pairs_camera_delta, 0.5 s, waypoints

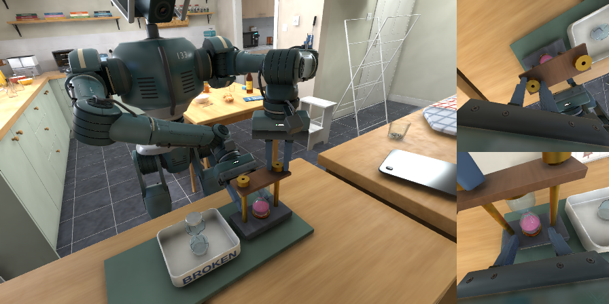R 63 125 565, 45 81 -38, -87 30 -40, 61. L 112 27 506, 7 87 49, -98 -3 19, 26. Base. Camera 437, -7 -87 -49

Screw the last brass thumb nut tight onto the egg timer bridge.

R: position x=+0 y=+7 z=+4 rotation rx=+1.0 ry=-0.3 rz=+0.3 | L: position x=+1 y=+0 z=-1 rotation rx=+0.0 ry=+0.2 rz=+0.1 grip=+15
